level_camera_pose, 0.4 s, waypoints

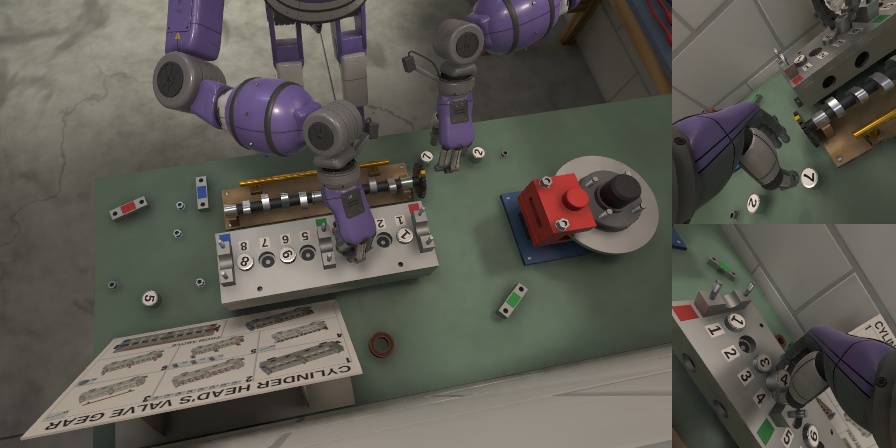R 37 747 260, -19 97 -11, 49 0 -87, 22, tips 15 29 124, 24 66 125, 6 66 125, -11 43 56. L 229 791 465, 0 100 0, -18 0 98, 44, tips 15 -17 124, 24 -76 125, 6 -76 125, -10 -40 66. Base. Camera 868, 2 93 36, 100 -3 0
R509687315481597489549500413022t500500500i500500500m500500500r500500500 L557698366500600500482500598044t500500500i500500500m500500500r500500500 B500500500

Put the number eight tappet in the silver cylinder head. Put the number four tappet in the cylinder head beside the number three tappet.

R509689315481597489549500413008t501519494i498491497m500491497
